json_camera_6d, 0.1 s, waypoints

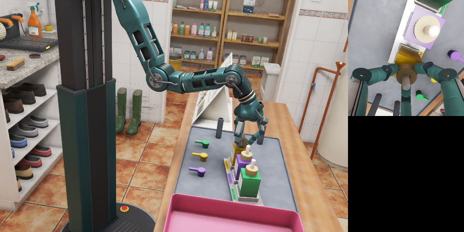R 249 86 1153, -7 90 43, -98 -14 13, 36, tips 0 -25 152, 22 13 153, -24 14 153. Base. Camera 692, 7 -90 -44
{"arm": {"position": [0.249, 0.086, 1.153], "rotation": [-0.175, 0.417, -0.892, -0.982, -0.143, 0.126], "gripper": 0.036, "thumb": [0.000, -0.025, 0.152], "index": [0.022, 0.013, 0.153], "middle": [-0.024, 0.014, 0.153]}, "base": [0.000, 0.000, 0.000]}

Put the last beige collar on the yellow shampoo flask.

{"arm": {"position": [0.249, 0.087, 1.153], "rotation": [-0.054, 0.441, -0.896, -0.995, -0.097, 0.012], "gripper": 0.039, "thumb": [0.000, -0.027, 0.152], "index": [0.023, 0.014, 0.153], "middle": [-0.026, 0.015, 0.152]}, "base": [0.000, 0.000, 0.000]}
